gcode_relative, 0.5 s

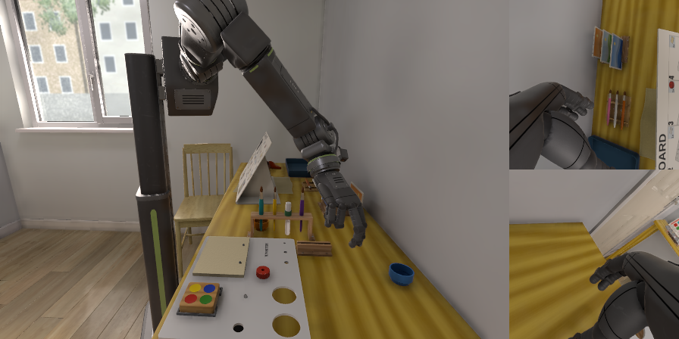R 284 -612 165, -1 1 -100, 9 -100 -1, 66, tips 13 0 105, 20 78 105, 5 78 105, -8 34 55, -18 33 50. L 403 101 440, 6 47 -88, -56 74 36, 81, tips 13 10 103, 18 -89 104, 3 -90 105, -11 -90 102, -24 -88 86. Base. Camera -5 -990 406, 28 93 -25, 96 -29 0

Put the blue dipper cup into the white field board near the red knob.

T1 G91 G1 X106.5 Y7.2 Z-42.3 A-0.1 B-0.2 C10.8 S65.8
